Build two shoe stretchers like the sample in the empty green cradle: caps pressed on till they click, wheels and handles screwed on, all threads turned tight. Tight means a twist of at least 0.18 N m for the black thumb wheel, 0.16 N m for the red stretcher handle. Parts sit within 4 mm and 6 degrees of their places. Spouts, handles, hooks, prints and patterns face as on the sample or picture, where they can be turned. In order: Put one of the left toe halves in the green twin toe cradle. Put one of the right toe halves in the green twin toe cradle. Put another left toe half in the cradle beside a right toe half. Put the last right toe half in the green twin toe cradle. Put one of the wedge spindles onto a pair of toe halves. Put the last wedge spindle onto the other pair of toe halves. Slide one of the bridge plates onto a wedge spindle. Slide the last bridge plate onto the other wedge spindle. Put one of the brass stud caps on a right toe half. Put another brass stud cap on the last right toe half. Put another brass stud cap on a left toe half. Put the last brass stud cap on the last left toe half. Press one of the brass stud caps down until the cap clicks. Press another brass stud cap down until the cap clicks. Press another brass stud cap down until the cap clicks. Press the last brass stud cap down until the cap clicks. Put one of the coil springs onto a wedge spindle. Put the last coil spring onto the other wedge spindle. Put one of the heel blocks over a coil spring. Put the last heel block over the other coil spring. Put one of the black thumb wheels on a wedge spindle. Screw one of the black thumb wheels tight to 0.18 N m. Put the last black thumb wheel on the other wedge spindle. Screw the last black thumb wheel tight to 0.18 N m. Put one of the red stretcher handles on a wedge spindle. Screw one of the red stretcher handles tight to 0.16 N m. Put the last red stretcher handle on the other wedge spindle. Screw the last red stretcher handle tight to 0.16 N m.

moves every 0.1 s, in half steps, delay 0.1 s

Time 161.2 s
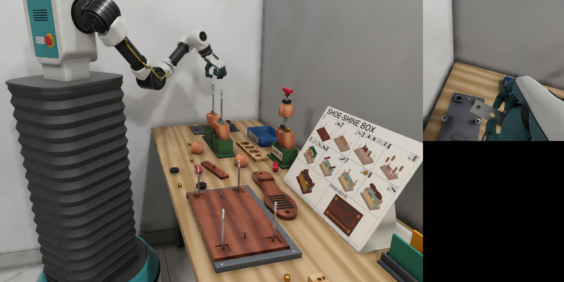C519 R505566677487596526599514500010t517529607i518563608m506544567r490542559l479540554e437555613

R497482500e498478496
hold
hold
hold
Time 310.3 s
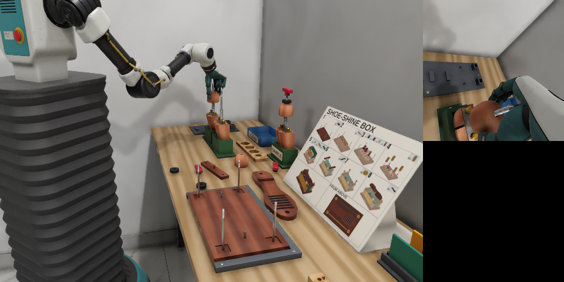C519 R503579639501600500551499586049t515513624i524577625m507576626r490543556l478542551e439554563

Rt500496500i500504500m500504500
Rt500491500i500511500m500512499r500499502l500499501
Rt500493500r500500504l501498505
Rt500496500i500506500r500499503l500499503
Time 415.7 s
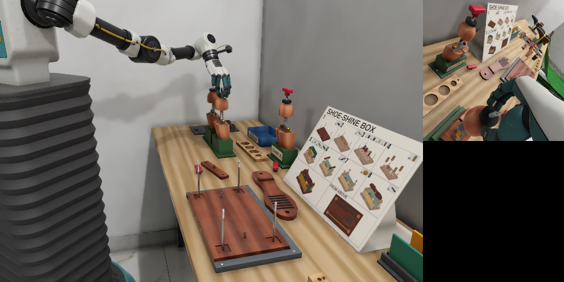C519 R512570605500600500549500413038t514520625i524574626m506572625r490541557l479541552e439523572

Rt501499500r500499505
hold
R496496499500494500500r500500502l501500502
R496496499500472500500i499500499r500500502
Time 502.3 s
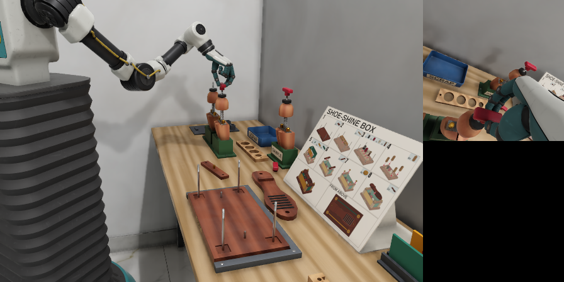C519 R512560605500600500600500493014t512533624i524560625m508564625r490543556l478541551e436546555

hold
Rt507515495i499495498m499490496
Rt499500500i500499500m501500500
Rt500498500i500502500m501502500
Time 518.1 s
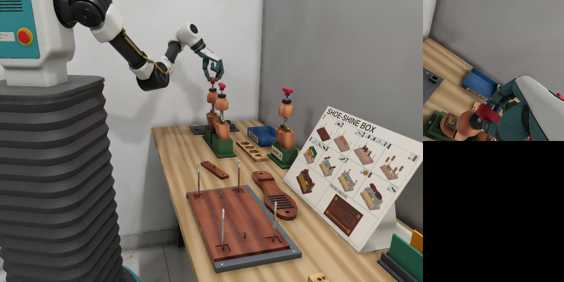C519 R502560638501600498599499516015t516532624i523562626m506561626r490543556l478542551e447547570

R497496495503580502500
R495496496503596500500
R494496498501592498500t502516495i499492498m500491497
R495494496500558500500t501506499i500497500m500497499
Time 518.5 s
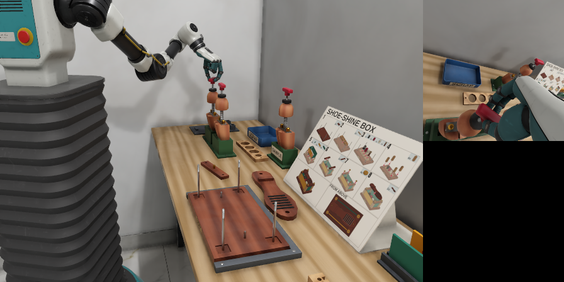C519 R502560638500600500593500462015t516532625i523562626m506561626r490543556l478542551e444540578

Rt500499500i500501500m500501500
R498494496500500500500t500497500i500503500m500503500
Rt500495499i499505499m500505499
Rt499493499i500506499m500507499r500498504l501498503
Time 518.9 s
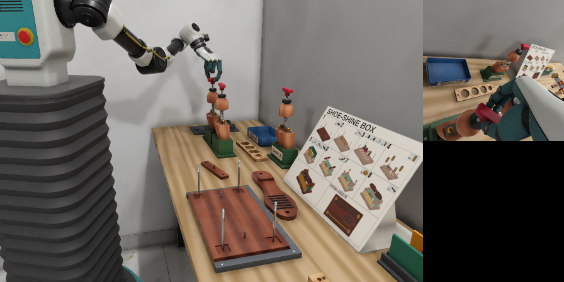C519 R502560638500600500585500448021t516528625i523565626m506564626r490543556l478542551e443535583

Rt499496500r500499504l500499503
R497496500i501502500m500502500r500498507l501498505
Rl500499503
Rr500500504
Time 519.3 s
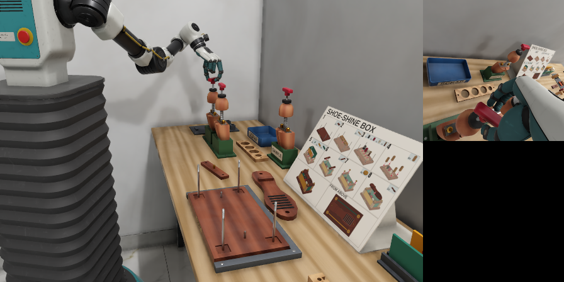C519 R502560638500600500585500448030t515524625i524569625m506569625r490540563l478540556e443534583

R497496500r500500502l500500502
Rr500500502
hold
R497496498r500500501l501500502
Rr500500501
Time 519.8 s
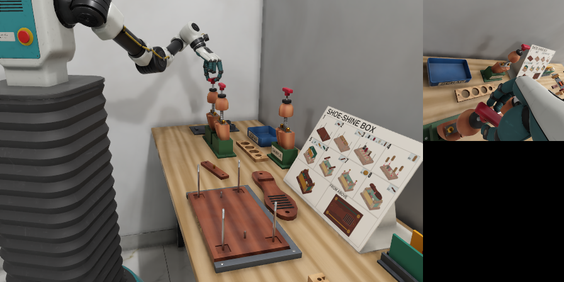C519 R502559638500600500585500448030t515524625i524569625m506569625r490540566l478539559e443534583

R497488498500498500500t500501500i500499500
R500476497500492500500
R500470497500476500500
R500474497500458500500
R498484499503438500500
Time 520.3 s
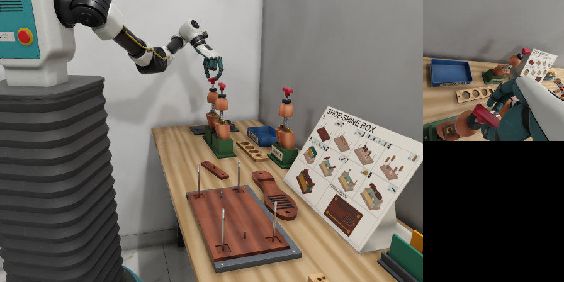C519 R502556638500600500591500459028t515525625i524568625m506569625r490540566l479539560e444537581

R497492498503416500500
R497496498500400500500
R498494496500396500500
R497496498501394498500
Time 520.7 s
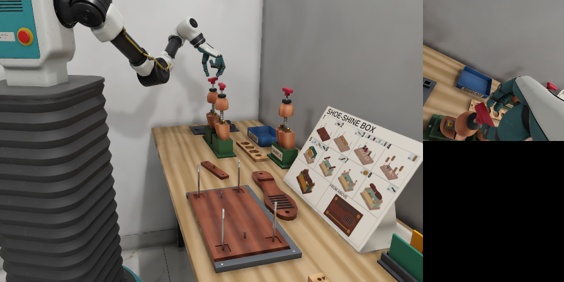C519 R503554638500600500598500521028t515525625i524568625m506569625r490540566l479539560e450547567

R497496500501394498500
R498496499500394500500
R497496498502396501500
R497496498502396501500
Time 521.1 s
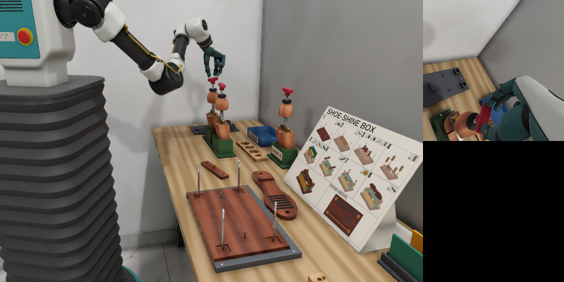C519 R503554638501600500554500584028t515525625i524568625m506569625r490540566l479539560e467545551

R497494498500398503500
R498494499500402503500
R499494502502404501500
R499496502502404501500
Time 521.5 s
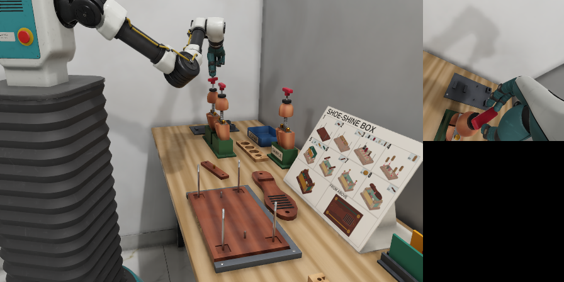C519 R502554638501600499483501598028t515525625i524568625m506569625r490540566l479539560e476535550

R500496500502410501500
R498496499502414501500
R497500498500430500500
R496504499501448498500
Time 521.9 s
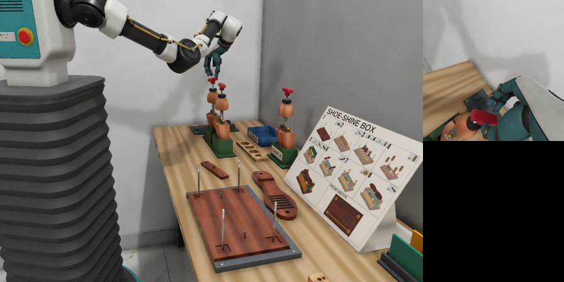C519 R503555638499600500427499568028t515525625i524568625m506569625r490540566l479539560e474524566

R495512496501470498500
R495516496t500503500i500498500m500498500
R497514495498498499500t500505500i500495500m500495500
R498506496t500505500m500495500
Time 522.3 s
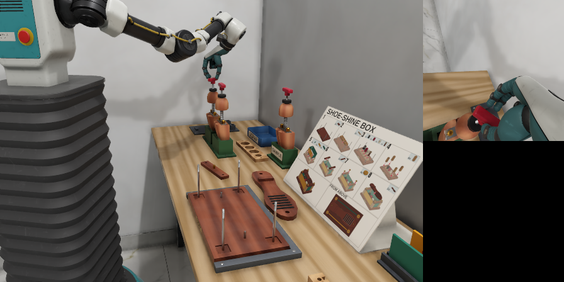C519 R502558638500600500415500553026t515527625i524567625m506568625r490540566l479539560e472521571

R497500498500502500500t500505500i500495500m500495500
R496498499500508500500t500504500i500495500m500495500
R497498498500528500500t499500500i499500500m500495500
R498498496501554498500t500506498i499498499m500498499
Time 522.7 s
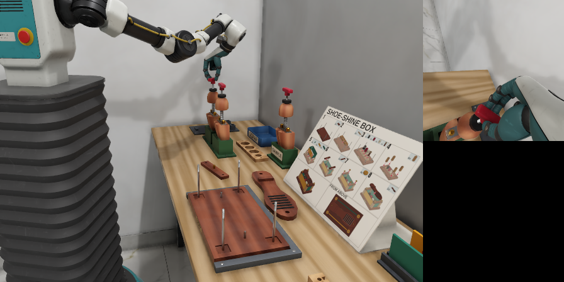C519 R502559639500600500418500557017t515530625i524562626m506562626r490540566l479539560e472523568

R499498494500570500500t502514496i499495498m500495497r500500497l500500498
R497498495500580500500t504521493i499491497m499492496
R497498498500590500500t503521493i499491497m499490495r500500497l501500497
R496496499500596500500t503519493r500500497
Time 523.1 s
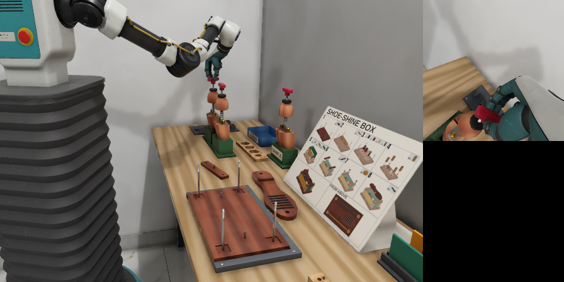C519 R503559638500600500458500591015t514532624i524562625m506563625r490540564l479539558e476535551

R496496499500598500500i499490497m500489496r500500497l501501498
R496498499500598500500r500500497l500500498
R496496499500602500500r500500497l500500498
R496496499500606500500
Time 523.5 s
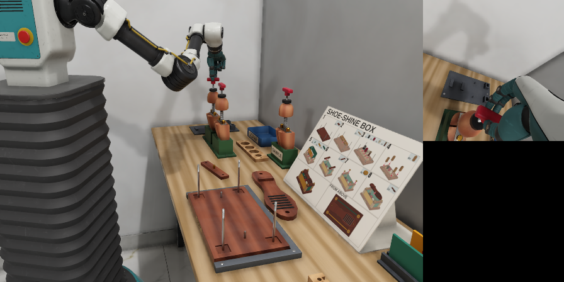C519 R503559638500600500529500596015t514532624i524561625m507563625r490540560l479540555e468545548

R496498499500606500500t504519494i498491497r500501497l500501498
R497498498497608500500
R497496498497608500500
R496498499497608500500r500501499l500501498
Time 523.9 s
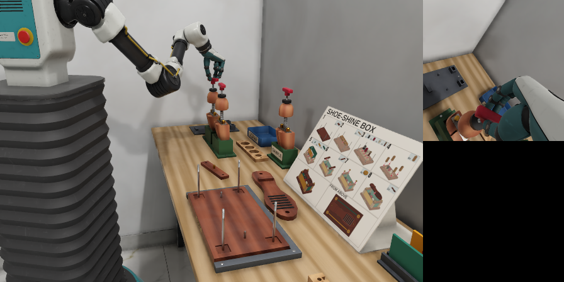C519 R503559638500600501588500548015t515532624i524561625m507562625r490541557l478541553e451549563

R496498499497606500500
R497496498497604500500
R497496498497602500500r499501499
R494496498497586500500t502512496i499494498m499494497r500501499
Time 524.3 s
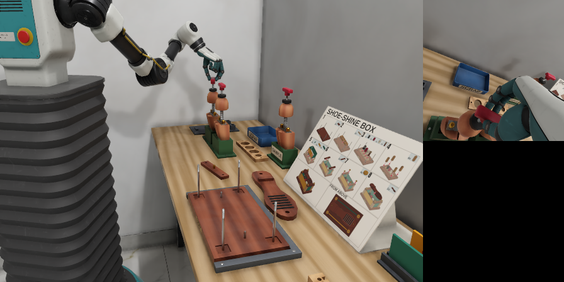C519 R503559638500600501596500473015t515532624i524561625m507562625r490542557l478542551e444538580

R494496498500546500500t500502500i500499500m500499500r500499500
R497496498500512500500t500498500i500502500m500502500r500499501
Rt500496500i500504500m500504500
Rt500494500i500506500m500506500r500500502l500499501
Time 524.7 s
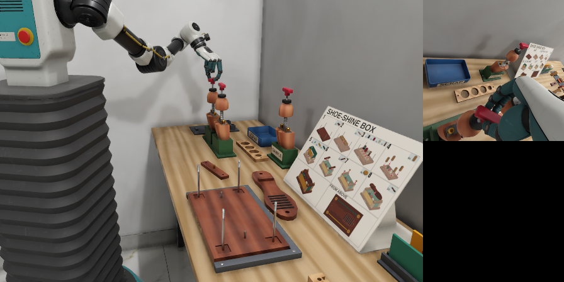C519 R503559638500600500584500446019t515530625i524563625m507564626r490541557l478542551e443533584

Rt500495500i500506500m500505500l500499503
Rt500497500i500503500r500499505
R498492499500496500500t500499500m499500500l501499505
R498480499500490500500
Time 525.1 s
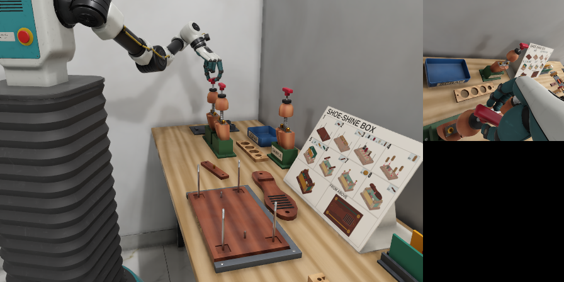C519 R502559638500600500584500446029t515525624i524568625m507569626r490541560l478540554e443533584

R498472499500480500500t500501500m500499500r500500502l500500503
R497474500500462500500t500501500r500500502l500500502
R498482499502442501500r500500502
R497490498502416501500r500500502l500500501
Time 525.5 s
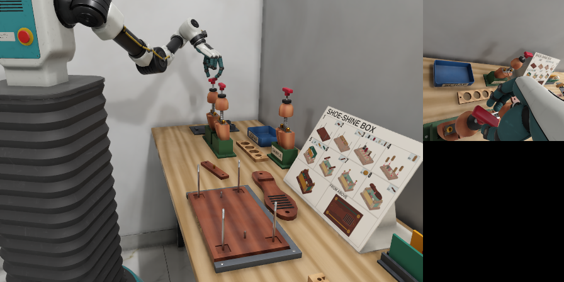C519 R503555639500600500594500466028t515525624i524568625m506568626r490540564l478540558e444538580

R497494498501398498500r500500502l500500501
R498496496501390498500
R498496496500390500500
R498496499500390500500
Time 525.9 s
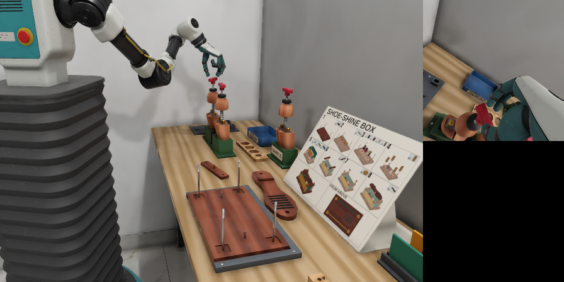C519 R503554638500600500592500538028t515525624i524568625m507568626r490540566l478540559e454547564

R497496500502390501500l501499501
R496496499502390501500
R496496499502392501500
R497496498502394501500
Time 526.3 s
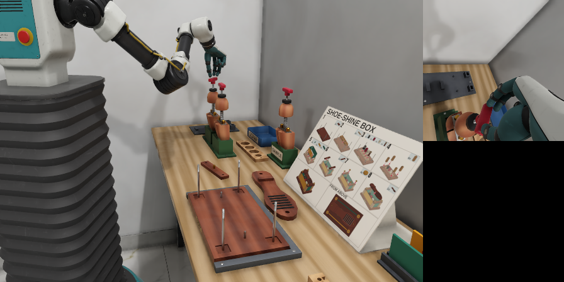C519 R503555639501600499536501593028t515525624i524568625m507568626r490540566l479539560e471542549

R498494499503398502500
R500494500502402504500
R500494500502406501500
R497496500502414501500
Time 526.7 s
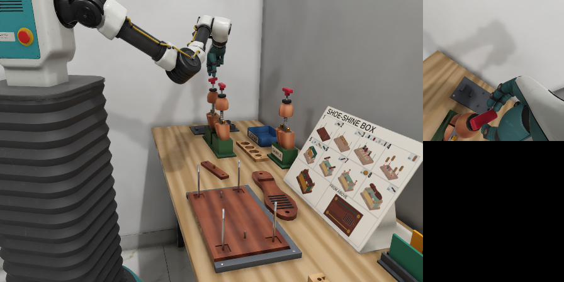C519 R503554638500600500463500593028t515525624i524568625m507568626r490540566l479539560e476532555

R497496500500424500500
R498496499500430500500
R497498498501438498500
R495504496501452498500
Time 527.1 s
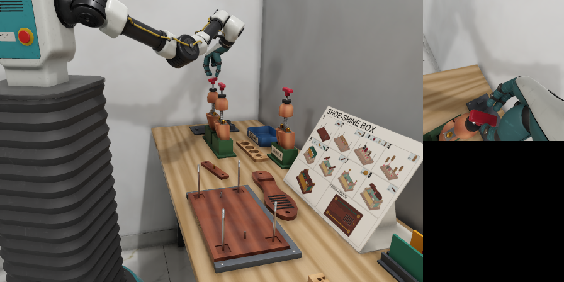C519 R503555639499600500419499559028t515525624i524568625m507568626r490540566l479539560e472519571

R495510496500470500500
R495516496500486500500t500501500m500498500
R497514495t500505500i500496500m500494500
R497508495t500505500
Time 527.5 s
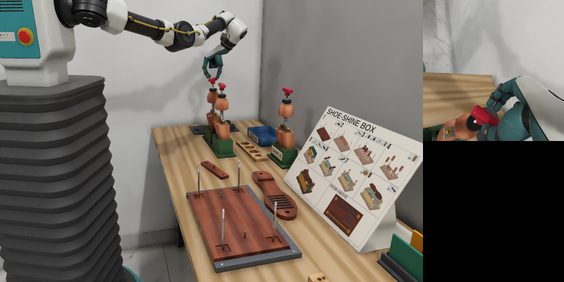C519 R503558639499600500409499542027t515526624i524568625m507567626r490540566l479539560e470512577

R495502496500504497500t500505500i500496500m500494500
R494498498500508500500t500504500i500496500m500494500
R495498496500520500500t500499500i500496500m500499499
R497496495500536500500i500495500
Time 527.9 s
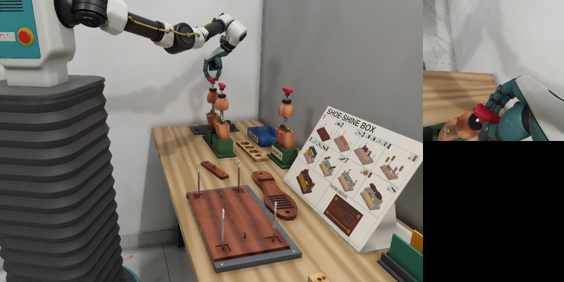C519 R503559639499600500411499546018t515529625i524563625m507562626r490540566l479539560e471517574

R498496493500548500500i500495500
R497496495500552500500i500495500
R497496498500558500500t501509498i499499499m499496499l500500499
R497498498500574500500t502517495i499497498m499492497r500500497l500500498
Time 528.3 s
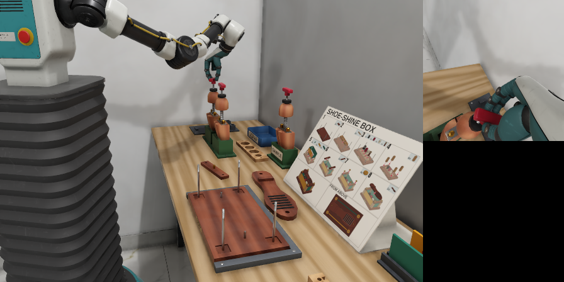C519 R503559639500600500433500574018t514527625i524558626m507563625r490540566l479539560e474529560

R497498498500588500500t503523493i498494497m499488495l501500497
R495496496500594500500i498492497r500500497
R496496499500596500500t503520494r500500497l501501497
R496496499500600500500i499491497r500500497
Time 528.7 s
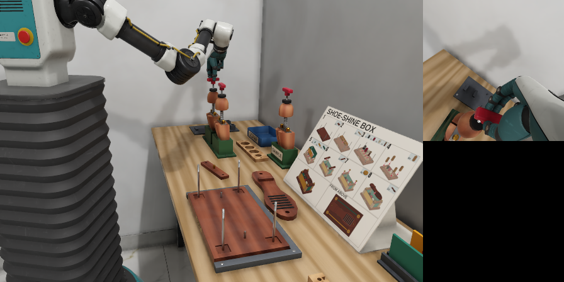C519 R503559638500600500490500600015t515531624i523560625m506563625r490540563l479539557e474540547

R496496499500606500500t502519494r500500497l500500498
R497496500500610500500r500500497l500500498
R497496500499612502500
R496496499497610500500r500501498l500501498
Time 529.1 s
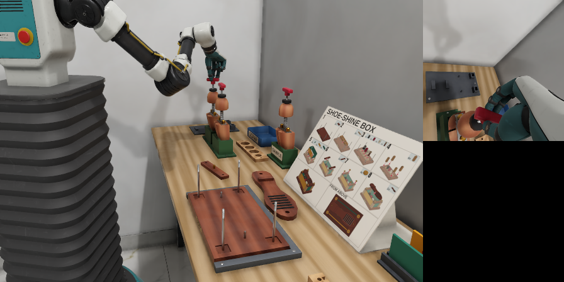C519 R503559639500600501563499578015t515531624i524559625m506563625r491540559l479540554e460549555

R496496499497610500500
R496496499497610500500
R496496499497610500500r499501499l500501499
R496496499497606500500
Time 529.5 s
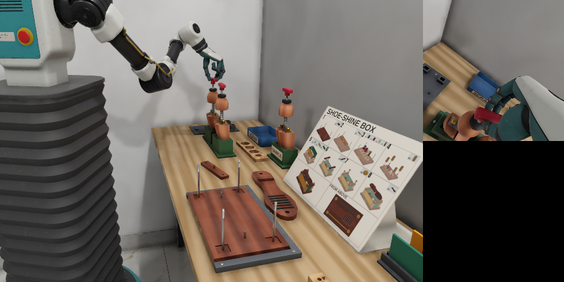C519 R503559638499600501598500517015t515531624i524559625m506563625r491541558l479540552e448547568

R496496499497604500500
R494496498497578500500t501510498i499496499m500494498
Rt501500500i500500501m500499500r501500500l500499500
Rt500498500i500502500m500502500
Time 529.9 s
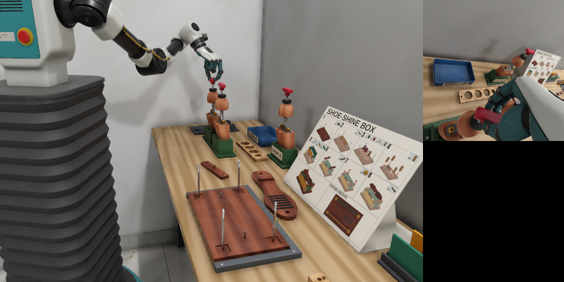C519 R503559639500600500585500447016t515530625i524560625m506563626r490541557l478541552e443533584

Rt500496500i500504500m500504500
R496496499t500495499i500508499m500506499r500499502l500500502
Rt500496500
Rt500498500m500502500r499499506l501499505
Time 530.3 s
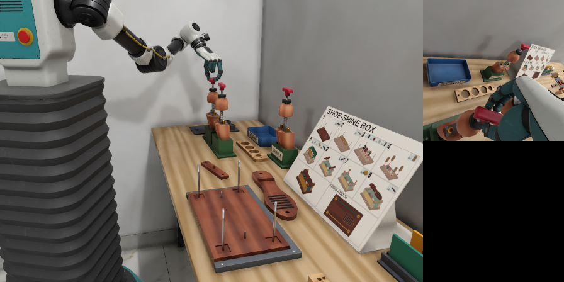C519 R503559638500600500585500447024t515526624i524564625m506568625r491541558l478540552e443533584

R498490499500498500500i500502500l501499503
R498478499500494500500r500500503l500500502
R498472499501480498500r500500502l500500502
R498474499501460498500r500500502
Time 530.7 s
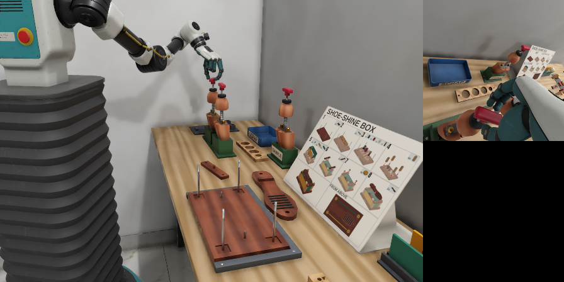C519 R503557639500600500587500450030t515524624i524569625m506570625r490540563l478540556e443534584

R498482496500436500500r500500502
R498490496500412500500r500500502l500500502
R497496498500396500500
R498496499500390500500
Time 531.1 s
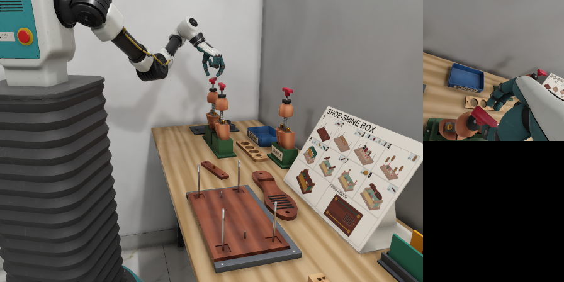C519 R503554639500600500600500491030t515524624i524569625m506570625r490540565l478539558e446542576

R498496499500388500500
R497496498502390501500
R496496499502392501500
R496496499502390501500
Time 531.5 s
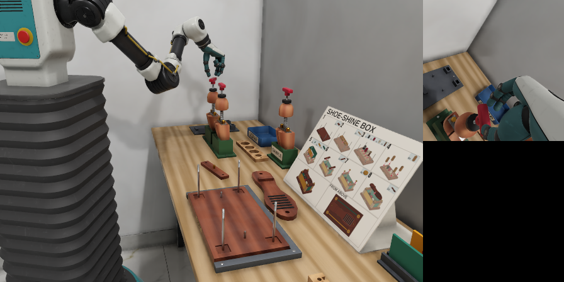C519 R503554639500600499567500574030t515524624i524569625m506570625r490540566l478539560e463546555

R497496498502392501500
R498496499502396501500
R498496499502400501500
R500494500502402501500
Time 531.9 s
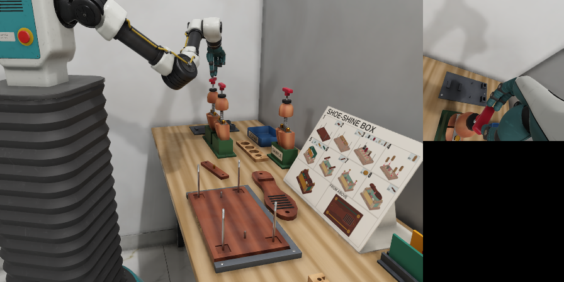C519 R503555639501600499495501600030t515524624i524569625m506570625r490540566l478539560e475536549

R500494500500406503500
R497496500500416503500
R497496500500426500500
R497496498501432498500
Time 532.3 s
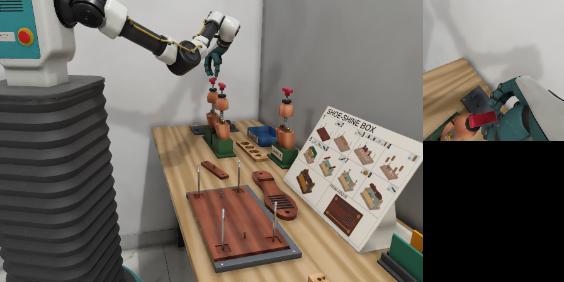C519 R503554639500600500440500580030t515524624i524569625m506570625r490540566l478539560e475528560

R497498498501442498500
R497506498500454500500
R495512496500472500500
R494516495t500504500i500498501m500496500
